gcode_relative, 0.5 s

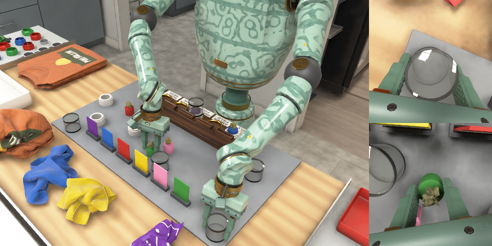R 517 1 894, 10 2 -100, 28 -96 0, 34. L 620 349 882, 30 5 -95, 14 -99 0, 55. Base. Camera 1089 627 1646, -61 -51 -61, -65 76 2

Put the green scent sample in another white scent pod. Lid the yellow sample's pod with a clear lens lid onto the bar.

T1 G91 G1 X0.1 Y-0.3 Z9.2 A0.0 B0.1 C-0.3 S30.8
T2 G91 G1 X-0.8 Y-1.8 Z46.6 A-0.1 B0.1 C-0.5 S44.8
